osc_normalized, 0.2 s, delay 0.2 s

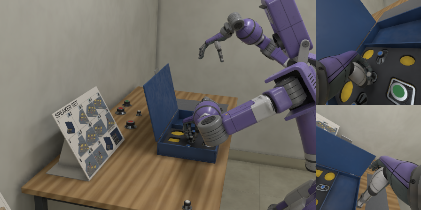R 538 -188 397, 0 0 -100, 100 0 0, 96, tips 15 -12 123, 21 106 124, 4 106 125, -13 107 122. L 507 53 49, 0 0 -100, -93 37 0, 16, tips 15 -32 123, 24 -64 125, 7 -63 125, -10 -44 56. Base. Camera -154 1577 771, 46 -83 -32, -86 -50 4

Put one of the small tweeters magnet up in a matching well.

[0.000, 0.000, 0.000, 0.000, 0.000, 0.000, -1.00, 0.000, 0.000, 0.000, 0.000, 0.000, 0.000, 0.000, 0.000, 0.000, 0.000, 0.000, 0.000, 0.000, 0.001, -0.007, 0.000, 0.000, 0.000, 0.97, 0.000, 0.000, 0.000, 0.000, 0.000, 0.000, 0.000, 0.000, 0.000, 0.000, 0.000, 0.000, 0.000, 0.000, 0.000]
